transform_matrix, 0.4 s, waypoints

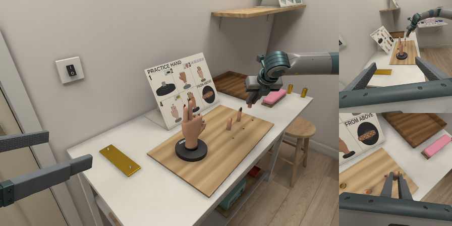R 569 -567 127, 38 -41 -83, -73 -68 0, 16. L 609 210 311, 18 -92 -36, -98 -19 0, 128. Base. Camera 257 271 555, 61 -61 -51, -72 -70 -3
right matrix: 0.561 -0.733 0.384 0.569 -0.605 -0.680 -0.414 -0.567 0.564 0.000 -0.826 0.127; gripper: 0.016
left matrix: 0.072 -0.981 0.179 0.609 -0.351 -0.193 -0.916 0.210 0.933 0.003 -0.359 0.311; gripper: 0.128
base: 0.000 0.000 0.000

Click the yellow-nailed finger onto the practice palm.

right matrix: 0.787 -0.301 0.539 0.588 -0.251 -0.954 -0.166 -0.508 0.564 -0.004 -0.826 0.178; gripper: 0.000
left matrix: 0.072 -0.981 0.179 0.610 -0.350 -0.193 -0.917 0.210 0.934 0.003 -0.358 0.311
